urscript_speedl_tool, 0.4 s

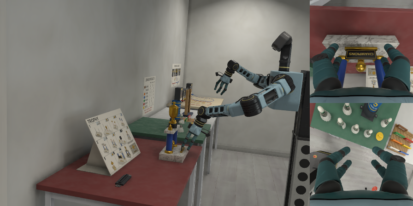R 499 223 2412, -37 91 21, -8 -25 96, 48, tips 19 -32 131, 19 32 131, -19 33 131, -19 -33 131. L 226 503 1856, -39 91 10, -24 0 -97, 102, tips 19 59 131, 19 -59 131, -19 -59 131, -19 59 131. Base. Camera 587, 1 14 99, 100 -6 0

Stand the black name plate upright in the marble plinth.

speedl(in_tool([0.000, 0.000, 0.000, 0.00, 0.00, 0.00]), a=5) # right
rq_move(144) # right
set_thumb([0.000, 0.000, 0.000]) # right
set_index([0.000, 0.000, 0.000]) # right
set_middle([0.000, 0.000, 0.000]) # right
set_ring([0.000, 0.000, 0.000]) # right
speedl(in_tool([0.096, -0.002, -0.187, 0.02, -0.05, -0.01]), a=5) # left
rq_move(23) # left
set_thumb([0.000, 0.000, 0.000]) # left
set_index([0.000, 0.000, 0.000]) # left
set_middle([0.000, 0.000, 0.000]) # left
set_ring([0.000, 0.000, 0.000]) # left
set_base([0.000, 0.000, 0.000])
